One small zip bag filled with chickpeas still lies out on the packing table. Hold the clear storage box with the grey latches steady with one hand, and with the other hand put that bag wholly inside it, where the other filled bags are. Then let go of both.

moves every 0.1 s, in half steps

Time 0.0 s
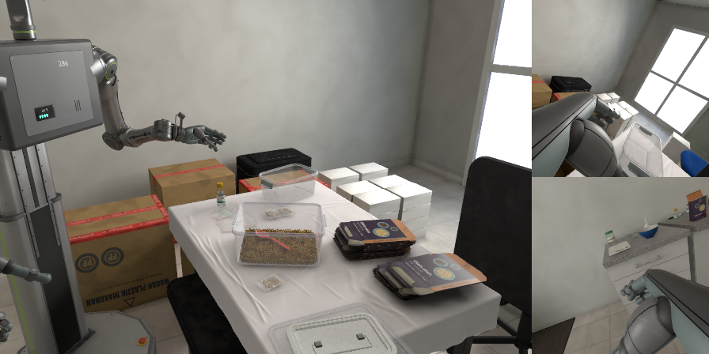C521 R394613396582558503503501400114t518487647i525624648m505625649r485625645l467623622e265600430 L448621671587548492485510402114t518513647i525376648m505376649r485375645l467377622e329619696

R499498501 L499500501
Rm500498500
Ri497500500m500477498r500488501l500497501
Ri495500500m500448482r500451492l502474508
Ri494500499m502435454r502430465l507437495
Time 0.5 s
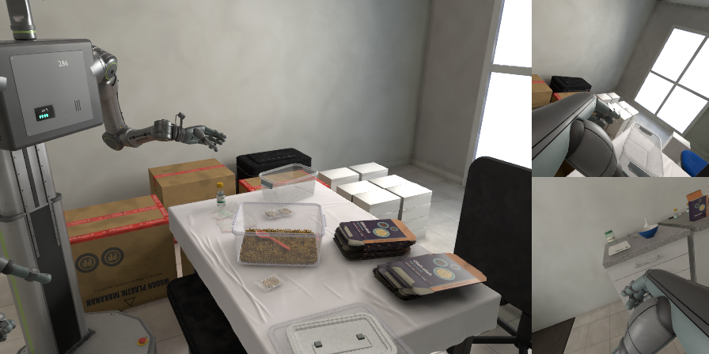C521 R394614396582558503503501400100t518487647i521623648m504586640r485593643l468608628e266600430 L448621671587548492485510402114t518513647i525376648m505376649r485375645l467377622e329619696

Rm503452449r503439437l509427462
Rm502479462r503471443l505453445
Ri499504499l502486454
Rm500498492r500500491l500500483
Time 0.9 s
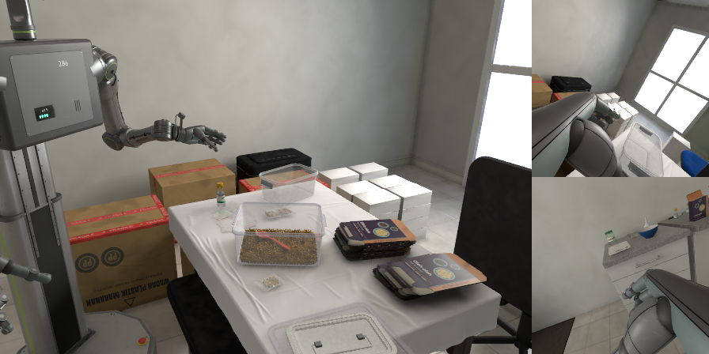C521 R394614396582558503503501400082t518487647i518621649m507552593r488548580l474546575e266600430 L448621671587548492485510402114t518513647i525376648m505376649r485375645l467377622e329619696

Ri499500500m500500495r500500498l501500493
R507490498494498497500t500503501i500494501l501500497 L504502504t500497501i500504501m500504500r500504500l500503501
R522478494488496492500t500507501i500490501 L514506505499500501500t500493501i500507501m500507500r500507500l500505503
R543464486478492488500t500510501i500490500 L530510509496498504500t500490501i500510501m500510500r500510500l500507504
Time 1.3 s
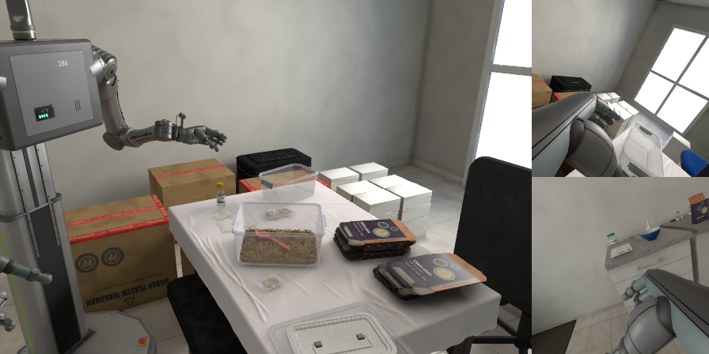C521 R395612396582557503504499400077t518490648i518616650m507552589r488548579l475546571e266600430 L448621672587548492485509402112t518510648i525380649m505379649r485378645l467380624e330619697

R562452481470488482500t500511500i500490499 L544516512496498507500t500489500i500510500m500511500r500511500l500506503
R570444481463486481500t500511500i500490500 L561518517496496510500t500490500i500510500m500511500r500511500l501506503
R576438484460486478500t500511500i500494500 L574520521495494511500t500490500i500510500m500511500r500511500l500506502
R573438489457486479500t500511500i500494500 L583516526493492513500t500489500i500510500m500511500r500511500l500506502
